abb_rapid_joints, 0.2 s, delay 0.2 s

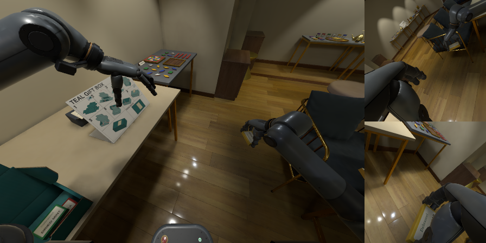R joints -5 56 -2 130 41 -73 29, 499 -328 904, 0 -1 -100, 100 9 0, 77, tips 16 0 124, 28 95 127, 6 91 125, -17 91 121. L joints 55 89 -24 128 114 -66 -2, 478 153 1150, 5 -7 -100, -50 86 -9, 96, tips 17 13 122, 29 -106 123, 6 -107 124, -18 -107 121. Torso joints 622. Base. Head 0 45. Camera 130 0 1380, 71 0 -71, 0 -100 0
T_ROB_R: MoveAbsJ [-4.9,56.3,-2.1,130.3,41.4,-73.3,28.6], vmax, fine, tool0;
T_ROB_R: g_MoveTo 76.7;
T_ROB_R: Set_thumb [16.5,0.1,123.8];
T_ROB_R: Set_index [27.9,95.2,126.7];
T_ROB_R: Set_middle [5.6,91.4,125.0];
T_ROB_R: Set_ring [-16.6,91.5,121.2];
T_ROB_L: MoveAbsJ [55.2,89.3,-23.8,127.8,114.4,-65.5,-2.1], vmax, fine, tool0;
T_ROB_L: g_MoveTo 96.0;
T_ROB_L: Set_thumb [16.8,12.9,121.8];
T_ROB_L: Set_index [29.1,-106.0,123.4];
T_ROB_L: Set_middle [5.6,-106.7,124.2];
T_ROB_L: Set_ring [-18.0,-107.2,121.4];
Set_torso [622.3];
Set_base [0.0,0.0,0.0];
Set_head [-0.1,45.0];

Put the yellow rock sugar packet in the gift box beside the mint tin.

T_ROB_R: MoveAbsJ [-4.7,56.3,-2.2,130.3,41.4,-73.4,28.6], vmax, fine, tool0;
T_ROB_R: g_MoveTo 61.7;
T_ROB_R: Set_thumb [15.7,10.1,124.4];
T_ROB_R: Set_index [30.0,95.2,126.7];
T_ROB_R: Set_middle [5.6,84.7,124.8];
T_ROB_R: Set_ring [-16.6,89.3,121.4];
T_ROB_L: MoveAbsJ [55.1,89.3,-23.8,127.7,114.5,-65.5,-2.3], vmax, fine, tool0;
T_ROB_L: g_MoveTo 95.9;
T_ROB_L: Set_thumb [16.9,12.5,121.3];
T_ROB_L: Set_index [28.9,-105.8,122.9];
T_ROB_L: Set_middle [5.6,-106.9,124.2];
T_ROB_L: Set_ring [-17.8,-107.2,121.5];
Set_base [-1.1,0.0,3.3];
